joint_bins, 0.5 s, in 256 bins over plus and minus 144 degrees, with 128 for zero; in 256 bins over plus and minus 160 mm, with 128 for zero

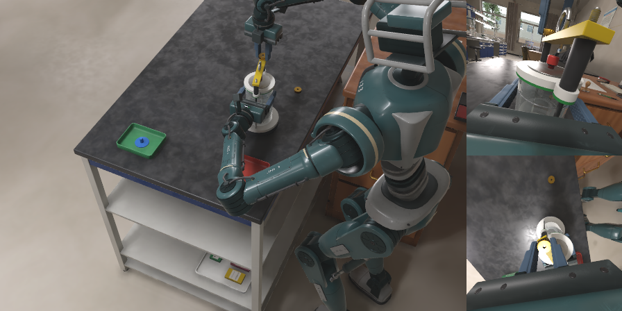R joints 113 4 -106 64 -64 88 134, 519 7 256, 0 -1 -100, -98 -22 0, 24. L joints 48 51 -73 100 -1 25 -119, 490 54 148, 33 -94 1, -94 -33 0, 89. Torso joints 396. Base. Camera -423 1081 1415, 47 -46 -76, -72 -69 -3

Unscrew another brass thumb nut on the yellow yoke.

125 129 134 128 123 131 72 33 128 128 128 128 128 128 128 185 128 128 128 128
